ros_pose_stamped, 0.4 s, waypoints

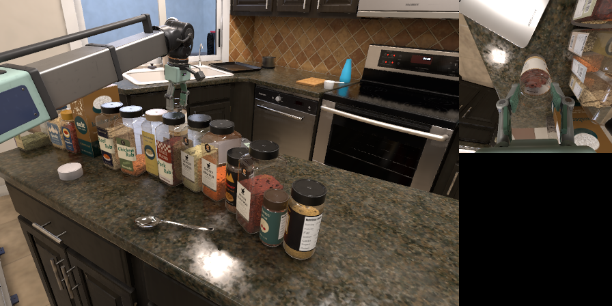R 773 282 176, -3 11 -99, -97 -26 0, 57. Camera 253 -530 456, 62 65 -44, 73 -68 3
pose: {position: {x: 0.7732, y: 0.2817, z: 0.1759}, orientation: {x: -0.792, y: 0.608, z: 0.044, w: 0.033}}
gripper: {position: 0.0565}

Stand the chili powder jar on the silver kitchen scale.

pose: {position: {x: 0.8656, y: 0.1783, z: 0.1765}, orientation: {x: -0.792, y: 0.608, z: 0.042, w: 0.032}}
gripper: {position: 0.0520}
